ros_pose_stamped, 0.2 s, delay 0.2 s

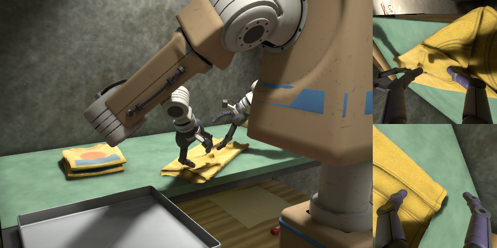R 578 -89 848, 61 33 -72, 78 -39 49, 119, tips 0 -67 146, 0 68 147. L 417 91 838, 31 -52 -80, -4 83 -55, 50, tips 0 33 146, 0 -33 146. Base. Camera -389 614 1175, 84 -49 -24, -51 -86 1
right_pose: {position: {x: 0.5778, y: -0.0887, z: 0.8483}, orientation: {x: 0.746, y: 0.551, z: 0.371, w: 0.052}}
right_gripper: {position: 0.1188}
right_thumb: {thumb_x: 0.0000, thumb_y: -0.0672, thumb_z: 0.1462}
right_index: {index_x: 0.0000, index_y: 0.0682, index_z: 0.1466}
left_pose: {position: {x: 0.4171, y: 0.0906, z: 0.8378}, orientation: {x: -0.063, y: 0.946, z: -0.283, w: 0.144}}
left_gripper: {position: 0.0496}
left_thumb: {thumb_x: 0.0000, thumb_y: 0.0334, thumb_z: 0.1460}
left_index: {index_x: 0.0000, index_y: -0.0329, index_z: 0.1465}
base: {forward: 0.0000, left: 0.0000, turn_left: 0.000}

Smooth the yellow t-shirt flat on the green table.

right_pose: {position: {x: 0.5882, y: -0.0805, z: 0.8505}, orientation: {x: 0.713, y: 0.587, z: 0.378, w: 0.068}}
right_gripper: {position: 0.1192}
right_thumb: {thumb_x: 0.0000, thumb_y: -0.0678, thumb_z: 0.1463}
right_index: {index_x: 0.0000, index_y: 0.0684, index_z: 0.1463}
left_pose: {position: {x: 0.4138, y: 0.0834, z: 0.8375}, orientation: {x: -0.088, y: 0.943, z: -0.288, w: 0.140}}
left_gripper: {position: 0.0514}
left_thumb: {thumb_x: 0.0000, thumb_y: 0.0347, thumb_z: 0.1467}
left_index: {index_x: 0.0000, index_y: -0.0329, index_z: 0.1464}
